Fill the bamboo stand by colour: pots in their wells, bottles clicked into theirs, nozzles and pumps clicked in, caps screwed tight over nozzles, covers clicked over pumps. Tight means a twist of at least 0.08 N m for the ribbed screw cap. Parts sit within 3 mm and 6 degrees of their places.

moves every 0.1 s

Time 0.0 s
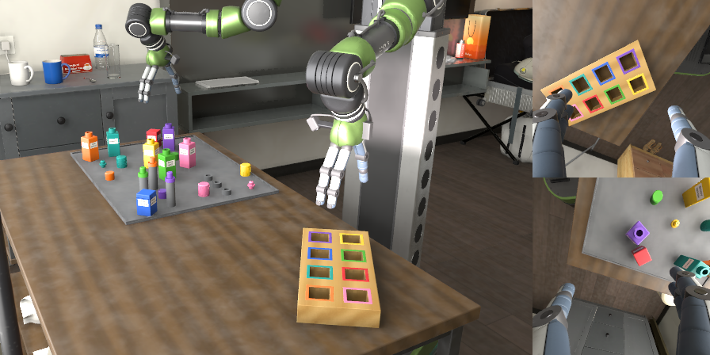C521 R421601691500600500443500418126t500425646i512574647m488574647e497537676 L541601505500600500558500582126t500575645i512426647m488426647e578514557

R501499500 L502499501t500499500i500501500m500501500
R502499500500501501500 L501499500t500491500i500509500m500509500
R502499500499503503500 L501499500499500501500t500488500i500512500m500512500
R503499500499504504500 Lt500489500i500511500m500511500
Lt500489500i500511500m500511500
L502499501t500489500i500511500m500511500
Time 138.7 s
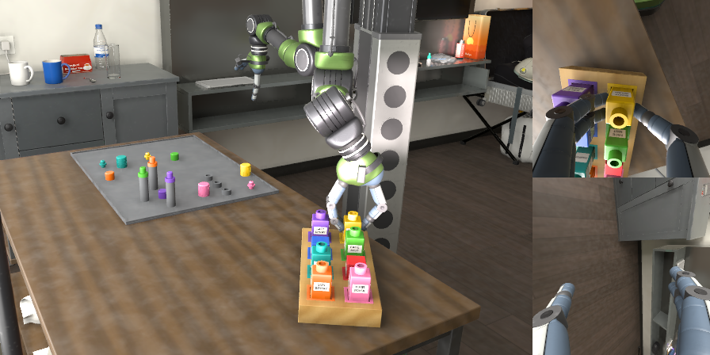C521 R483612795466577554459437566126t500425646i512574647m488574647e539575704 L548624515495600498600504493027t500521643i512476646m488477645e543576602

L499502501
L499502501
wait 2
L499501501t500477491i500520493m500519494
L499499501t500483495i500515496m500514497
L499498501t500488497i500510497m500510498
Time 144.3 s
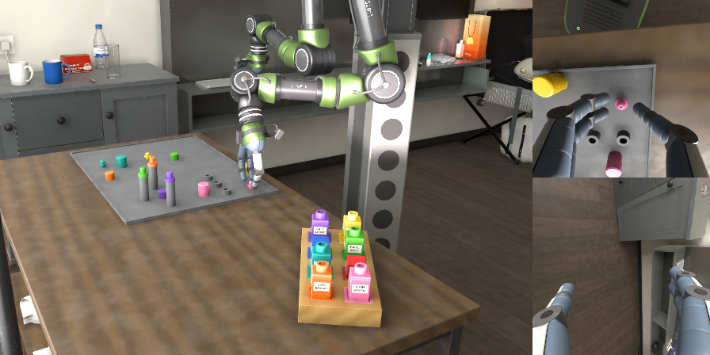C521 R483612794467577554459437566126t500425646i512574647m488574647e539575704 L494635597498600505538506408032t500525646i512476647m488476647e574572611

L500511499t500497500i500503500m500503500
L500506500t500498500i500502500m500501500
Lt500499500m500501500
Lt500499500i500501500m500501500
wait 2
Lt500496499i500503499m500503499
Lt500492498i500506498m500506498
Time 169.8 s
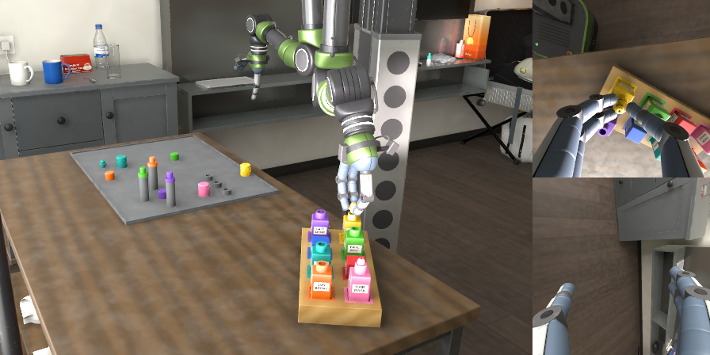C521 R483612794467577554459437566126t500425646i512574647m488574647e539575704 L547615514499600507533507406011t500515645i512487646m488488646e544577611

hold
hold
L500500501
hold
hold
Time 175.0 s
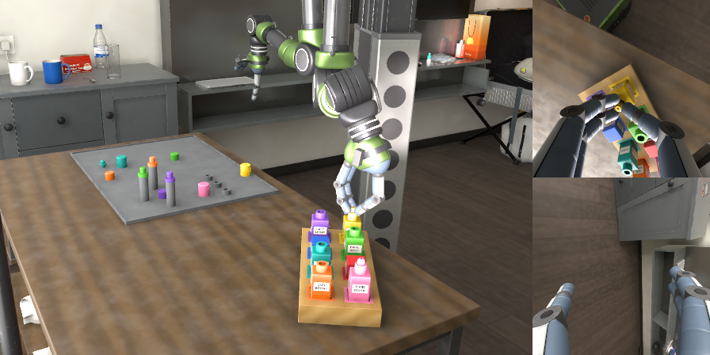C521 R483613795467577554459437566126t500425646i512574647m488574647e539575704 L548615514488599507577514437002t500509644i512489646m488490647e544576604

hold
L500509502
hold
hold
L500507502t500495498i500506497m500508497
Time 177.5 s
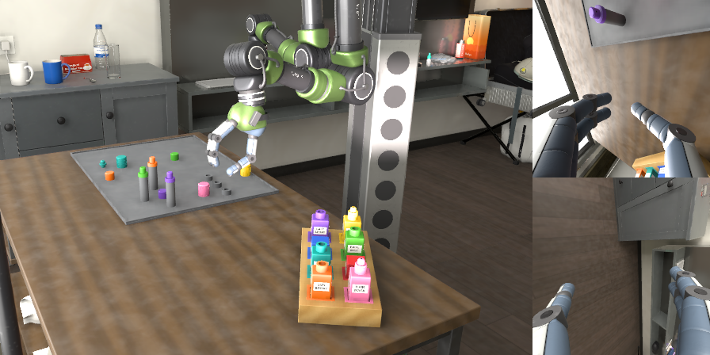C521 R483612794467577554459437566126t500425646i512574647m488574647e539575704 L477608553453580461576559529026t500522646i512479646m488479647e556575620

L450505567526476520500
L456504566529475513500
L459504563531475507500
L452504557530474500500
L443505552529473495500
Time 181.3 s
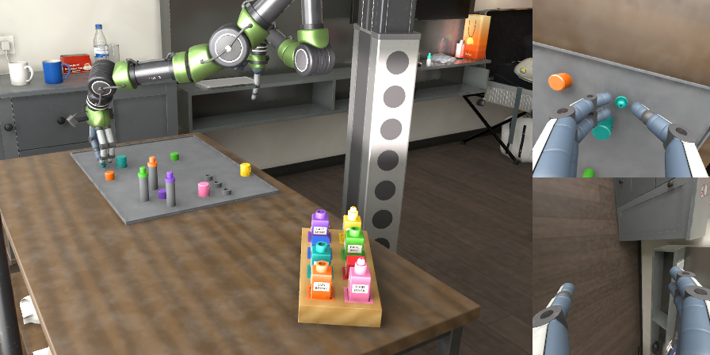C521 R483612794467577554459437566126t500425646i512574647m488574647e539575704 L389634632504600495437507577026t500522646i512479646m488479647e480552615

L501510500
L501505500
hold
hold
hold
Lt500495500i500505500m500505500
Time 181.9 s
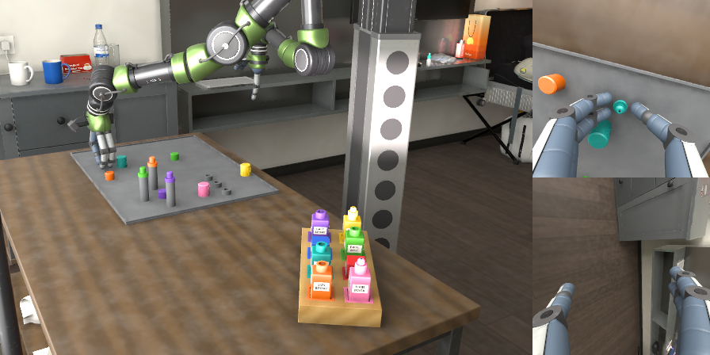C521 R483612794467577554459437566126t500425646i512574647m488574647e539575704 L389636632504600495437506577026t500522645i512479646m488479647e479551615

hold
Lt500495500i500505500m500506500
Lt500495500i500505500m500506500
Lt500495500i500505500m500506500
Lt500494500i500505500m500506500
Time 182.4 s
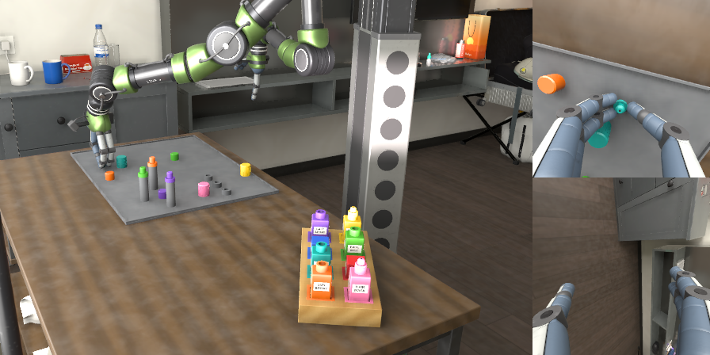C521 R483612794467577554459437566126t500425646i512574647m488574647e539575704 L389636632504600495437506578013t500517646i512486647m488487647e479551615

Lt500499500i500505500m500506500
Lt500496498i500502499m500502499
Lt500493497i500504498m500504498
Lt500489495i500505497m500506496
L501493499t500490496
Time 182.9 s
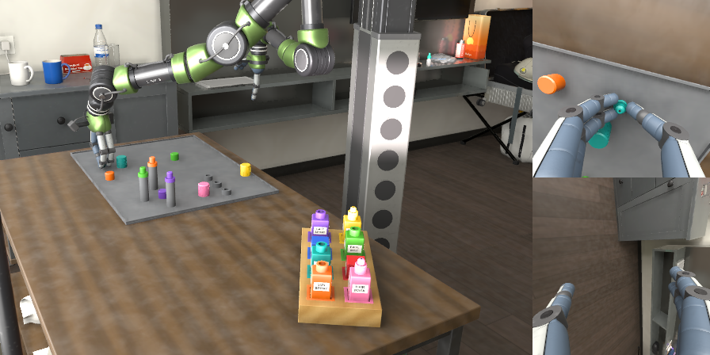C521 R483612794467577554459437566126t500425646i512574647m488574647e539575704 L389637632504600495437507578010t500515645i512487646m488489647e479551615

L501480499i500506498
L504461496500499500500m500507498
L509445491500497500500
L521444479500495500500
L535456463500493500500
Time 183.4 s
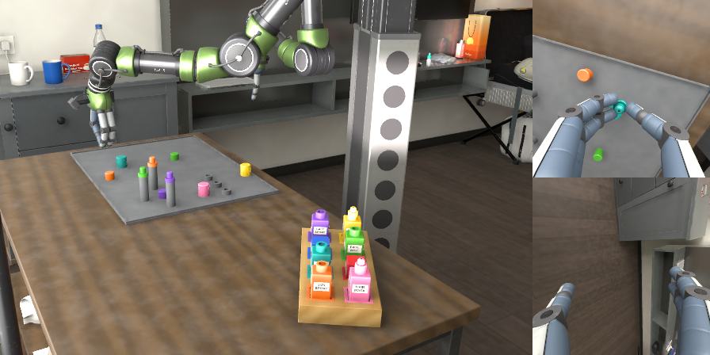C521 R483612795467577554459437566126t500425646i512574647m488574647e539575704 L393618628504600495434506575010t500514645i512487647m488488647e487558614

L547473450500491499500
L553486443500491499500
L555492440500491499500
L555494440500491499500
L555495440500491499500
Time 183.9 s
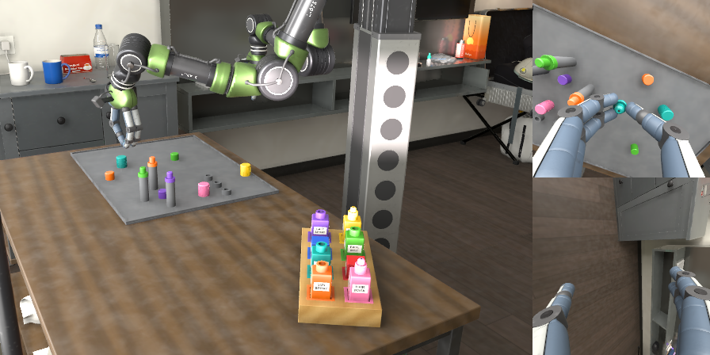C521 R483612794467577554459437566126t500425646i512574647m488574647e539575704 L415612603504600496425506566010t500514645i512487647m488488647e508570606

L555495441499491500500
L555495441499491500500
L555495441499491499500
L555495441500491499500
L555495441500491499500
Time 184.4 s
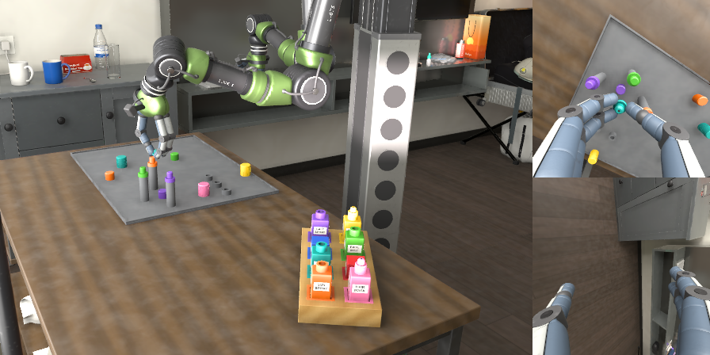C521 R483612794467577554459437566126t500425646i512574647m488574647e539575704 L439610577505600497416506555010t500514645i512487647m488488647e526575604

L555495441500491500500
L554495441499491500500t500493498i500507497m500508497
L554495441499491499500
L554495441499491499500
L555495441500491499500
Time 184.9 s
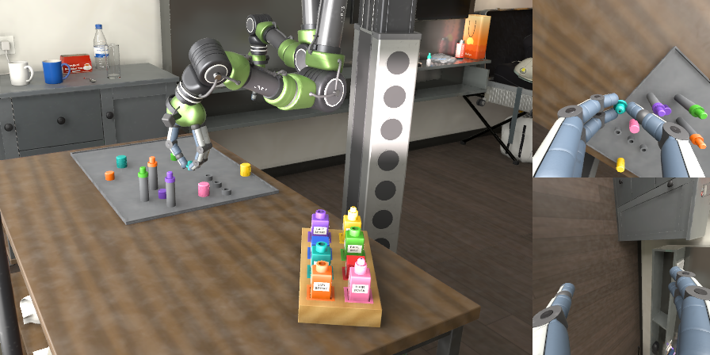C521 R483612794467577554459437566126t500425646i512574647m488574647e539575704 L463608552505600497410506542010t500515645i512488646m488489647e535576603

L555495440500491500500
L555494440500491500500
L555494440499491499500
L555494441499491499500
L555495440499491499500
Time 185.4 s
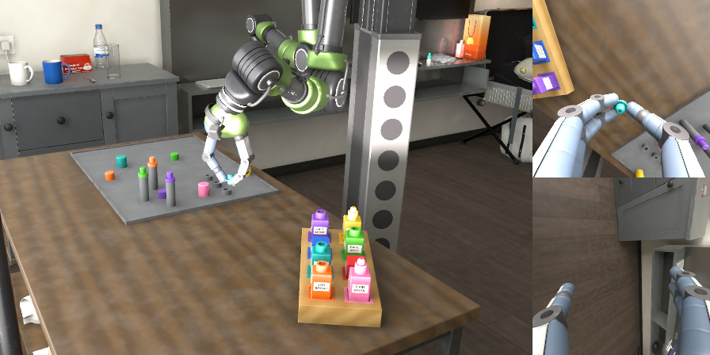C521 R483612794467577554459437566126t500425646i512574647m488574647e539575704 L487605526506600498405506530010t500515645i512488646m488489647e536575597

L555495440500491500500
L554495440500491500500
L554494441499491499500
L555494441499491499500
L555495442499491499500
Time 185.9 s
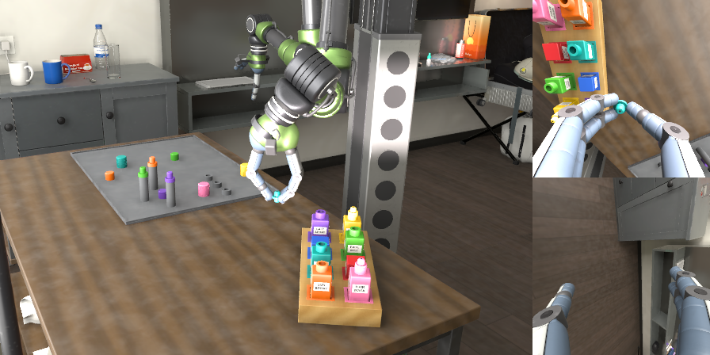C521 R483612794467577554459437566126t500425646i512574647m488574647e539575704 L511603500506600499402506516010t500515645i512488646m488489647e538572581

L554499442499491500500
L547507450499492500500
L536517462499493500500
L523522477500495499500
L512520489
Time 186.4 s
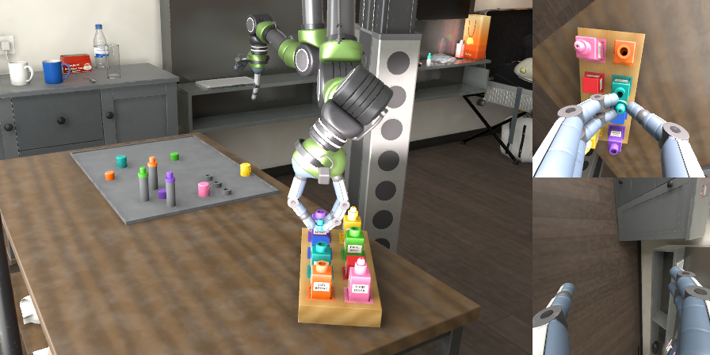C521 R483612794466577554459436566126t500425646i512574647m488574647e539575704 L528609482506600500400506505010t500515645i512488646m488489647e543566566

L504513497
hold
L500501501499500500500
hold
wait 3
L500499502
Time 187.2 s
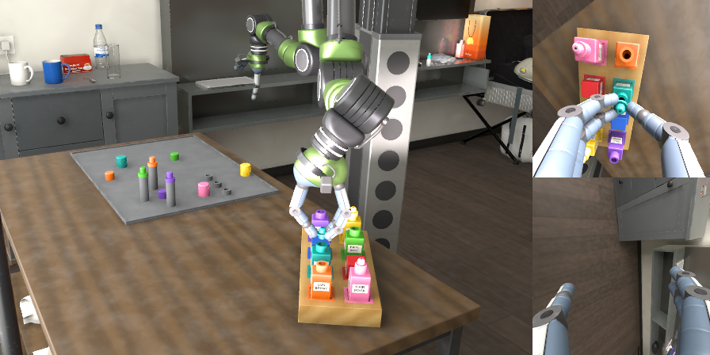C521 R483612794467577554459436566126t500425646i512574647m488574647e539575704 L528612481506600500400507505010t500515645i512488646m488489647e543565566

hold
L500499502
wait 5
L501502501
L501505501501500500500
L501507502
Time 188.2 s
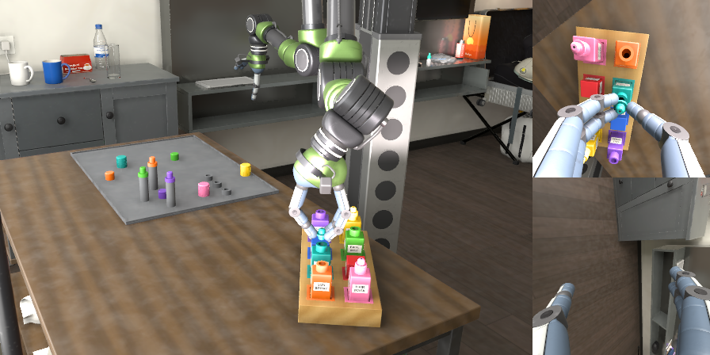C521 R483612794467577554459436566126t500425646i512574647m488574647e539575704 L528613481507600500400507505010t500515645i512488646m488489647e543566566

L501506501
L501504501
L501503501
hold
hold
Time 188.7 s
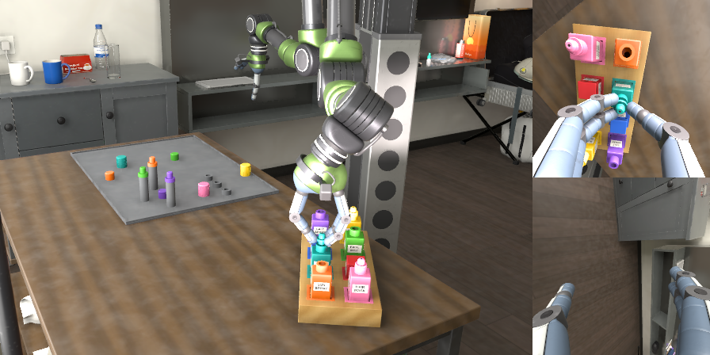C521 R483612794467577554459436566126t500425646i512574647m488574647e539575704 L528615481507600501400507505010t500515645i512488646m488489647e543565566

hold
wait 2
L501500501
hold
hold
Lt500496498i500503499m500504498
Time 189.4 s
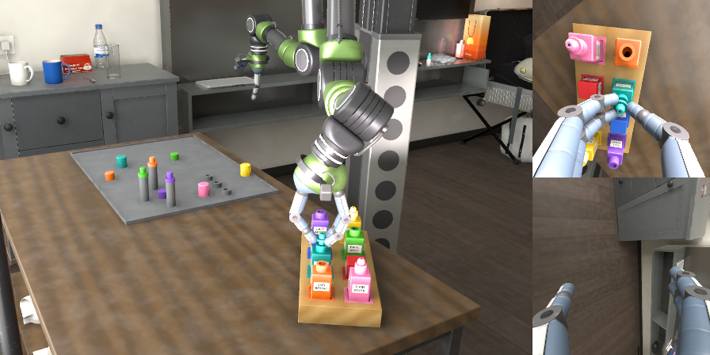C521 R483612794467577554459436566126t500425646i512574647m488574647e539575704 L528615482507600500400507505010t500515645i512488646m488489647e543566566

Lt500499500i500500501m500500501
Lt500501500i500498500m500498500
Lt500503500i500497500m500497500
Lt500504500i500496500m500496500
Lt500504500i500496500m500496500
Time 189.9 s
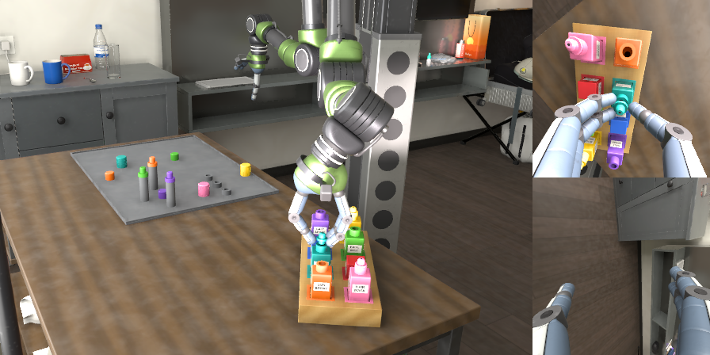C521 R483612794467577554459436566126t500425646i512574647m488574647e539575704 L528615482507600501400507505017t500519645i512484646m488485647e543566566

Lt500501500m500495500
hold
L499498501499500497500i500499500
L498496501498500493500i500499500
L497495501498500492500
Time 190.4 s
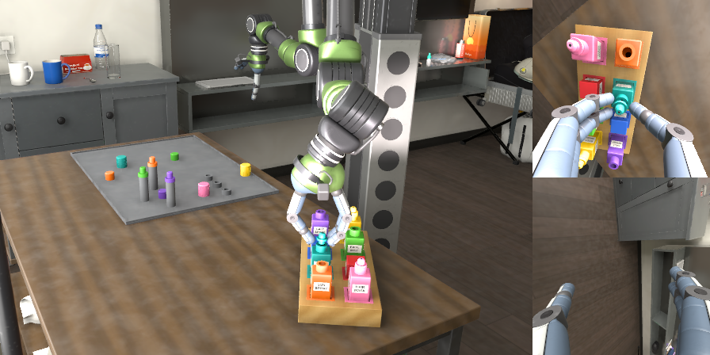C521 R483612794467577554459436566126t500425646i512574647m488574647e539575704 L528615482511599499401511505021t500520645i512482646m488481647e543566567

L498494501499500494500t500501500
L500495501
hold
hold
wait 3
Lt500495500i500504500m500506499
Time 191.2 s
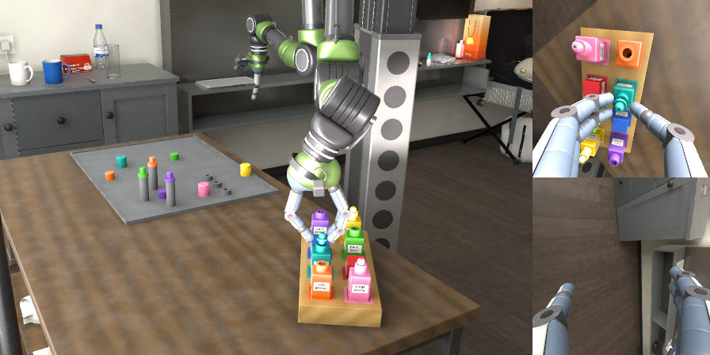C521 R483612794467577554459436566126t500425646i512574647m488574647e539575704 L528613481515599499401515505022t500521645i512481646m488481647e541566567

hold
Lt500495500i500504500m500506500
Lt500495500i500504500m500505500
Lt500495500i500504500m500505500
Lt500495500i500504500m500505500
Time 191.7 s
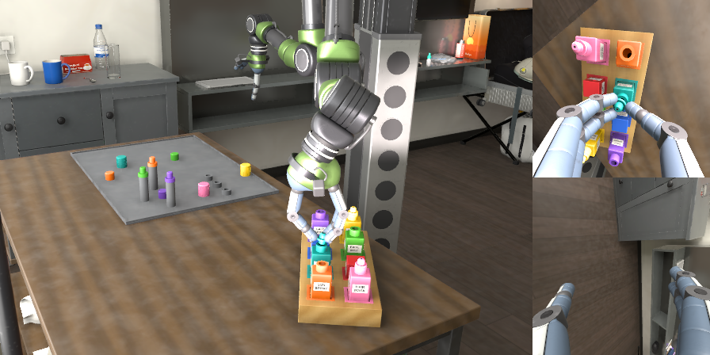C521 R483612794467577554459436566126t500425646i512574647m488574647e539575704 L528613481515599499401515505009t500514646i512487646m488488647e541566567

Lt500501500i500505500m500501500
Li500505500m500500499
L500499501i500505500
Li500506500
Lt500496499i500502499m500502500
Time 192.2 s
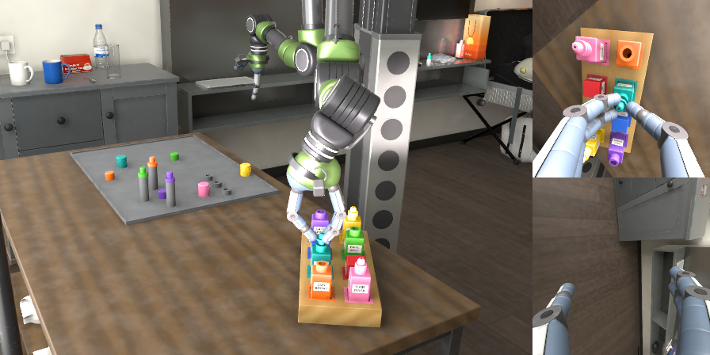C521 R483612794467577554459436566126t500425646i512574647m488574647e539575704 L528613481515599499401515505008t500515646i512492647m488489646e541566567

Lt500493498i500503498m500505499
L501500501500497500500t500493497i500503497
L501500501500491500500i500505497m500505498
L501501500500485500500t500494498i500506498m500506498
L501502500500480500500
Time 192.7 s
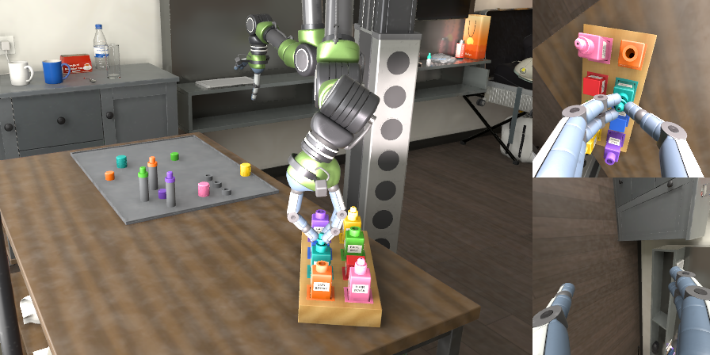C521 R483612794467577554459436566126t500425646i512574647m488574647e539575704 L528613481515599501401515496005t500512645i512491647m488490647e541566567

L501503500500478500500
L501504501500478500500t500494498i500507497
L500505501500478501500t500493497m500507497
L501507502500479500500t500492497i500508497m500508497
L501510503500482500500
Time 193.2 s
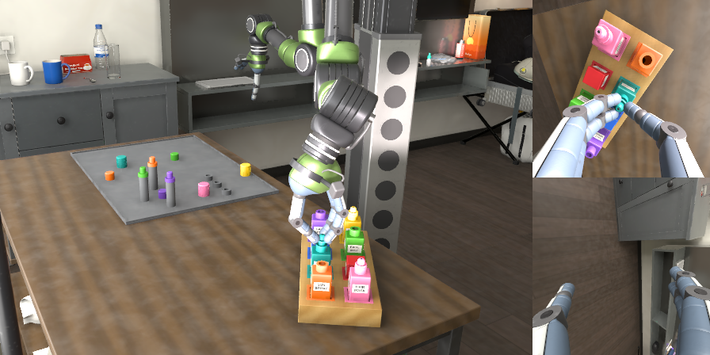C521 R483612794466577554459436566126t500425646i512574647m488574647e539575704 L528614481514599505408515465004t500512645i512491647m488490647e541567570

L500513503500486500500t500493498i500507497
L501515504500491500500t500496499i500505498m500506498
L501519505m500505498
L501519505
L501519505
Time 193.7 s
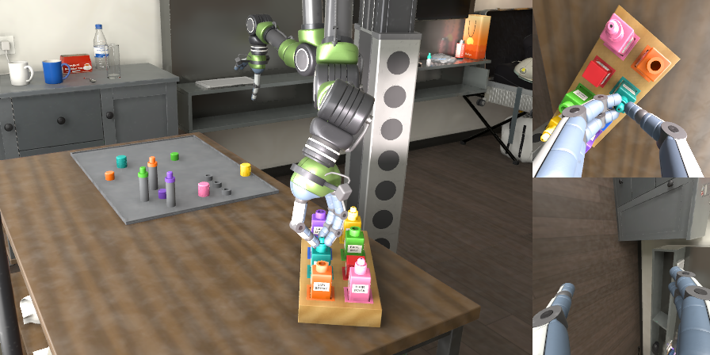C521 R483612795466577554459437566126t500425646i512574647m488574647e539575704 L528616481513599505413514452005t500513645i512492646m488490646e541568571

L501516505
L500511503
L500508503
hold
hold
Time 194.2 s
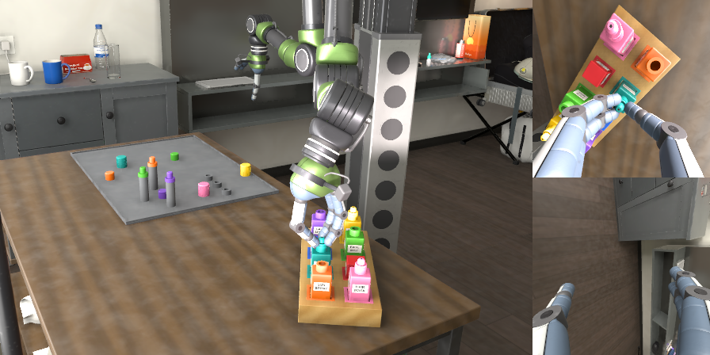C521 R483612794467577554459437566126t500425646i512574647m488574647e539575704 L528616481514599506413515452005t500512645i512491646m488490646e541568571

hold
L501507503t500496499i500504499m500503499
L501505502t500499500i500501500m500501500
L501503502t500501500i500499500m500499500
L501501502t500502500i500498500m500498500
L501499502t500504500i500496500m500496500
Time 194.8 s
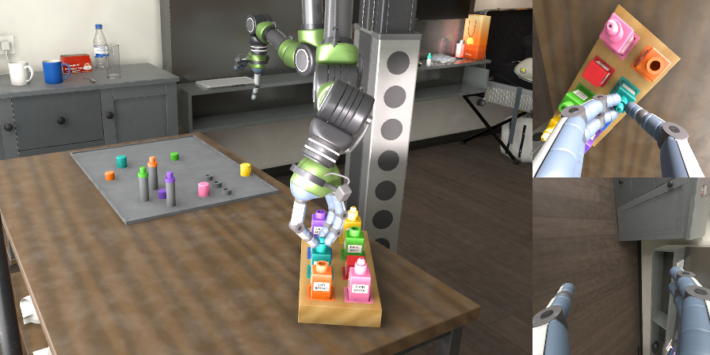C521 R483612794467577554459436566126t500425646i512574647m488574647e539575704 L528616481513599506413515453007t500514645i512491646m488489646e541568571

L500496502t500505500i500495500m500495500
L497486506t500509501i500487501m500490501
L492477511500501501500t500506501
L478475526500504501500t500503500i500493500m500495500
L463481541500506501500i500498500
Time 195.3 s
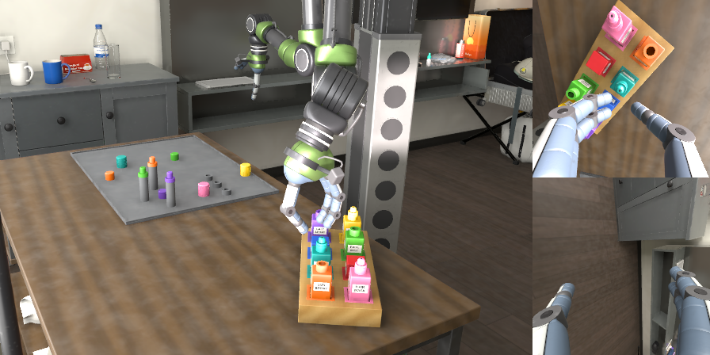C521 R483612794467577554459436566126t500425646i512574647m488574647e539575704 L523609486513599506412514455026t500522646i512479646m488479646e541569573

L452490553499507501500
L448495558499508502500
L448498559500508502500
L448499559500508502500
L448500558500508502500
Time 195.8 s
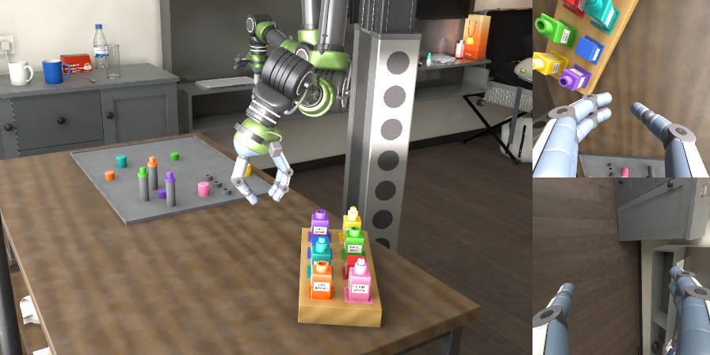C521 R483612794467577554459436566126t500425646i512574647m488574647e539575704 L500607511512599503407512465026t500522645i512479646m488479646e538574591

L448500559500508503500
L448500558500508503500
L448499558500507503500
L448499558500507502500
L448499558500508502500
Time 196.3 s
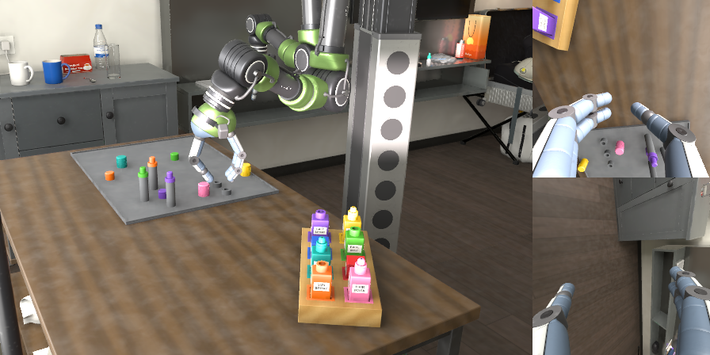C521 R483612794467577554459437566126t500425646i512574647m488574647e539575704 L477607536509600501403509476026t500522645i512479646m488479646e539576604

L448500558500508502500
L448500558500508503500
L448501557500508503500
L450503555501508503500
L458508547501507502500
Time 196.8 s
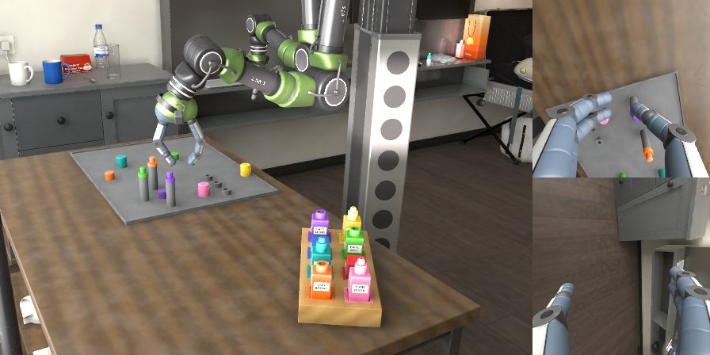C521 R483612794467577554459437566126t500425646i512574647m488574647e539575704 L453608561506600500401506489026t500522645i512479646m488479646e538576607

L467513536501505502500
L480515522
L490513511
L498508504
hold
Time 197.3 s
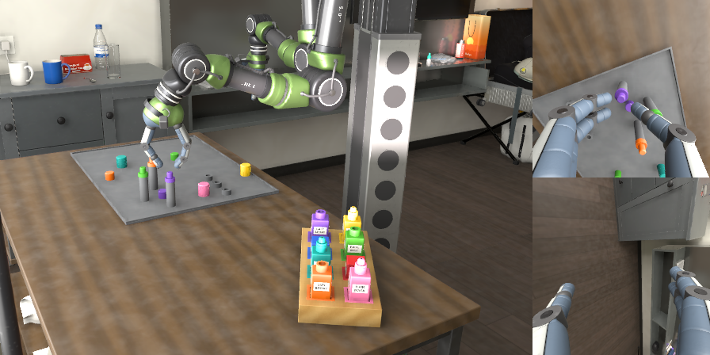C521 R483612794467577554459437566126t500425646i512574647m488574647e539575704 L446613569505600500400505492026t500522645i512479646m488479646e536576607

hold
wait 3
L501499499
L501499498
hold
hold
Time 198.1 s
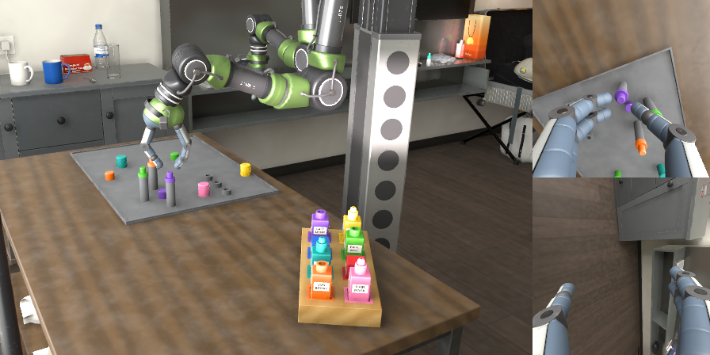C521 R483612794467577554459437566126t500425646i512574647m488574647e539575704 L446613569505600501400505492026t500522645i512479646m488479646e536576607

hold
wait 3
L501503500t500499500i500501500m500501500
L501508500t500495498i500504499m500503499
L501513500t500499500i500501500m500501500
L501515500t500497499i500503499m500502499
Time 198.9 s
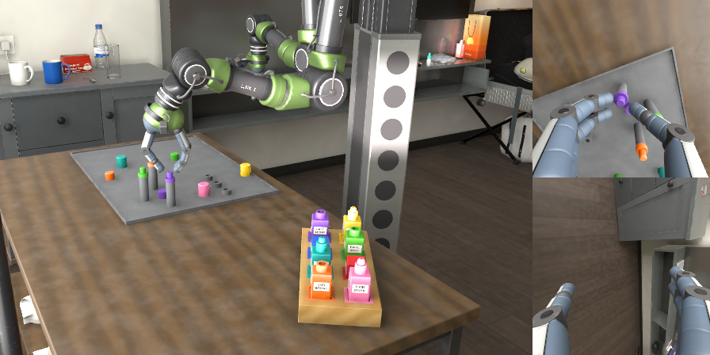C521 R483612794467577554459437566126t500425646i512574647m488574647e539575704 L446616569505600500400505492022t500519645i512481646m488480646e537576607

L501513500t500501501i500500501m500499501
L501510500t500497500i500502500m500502500
Lt500502501i500499501m500500501
Li500499500
hold
hold
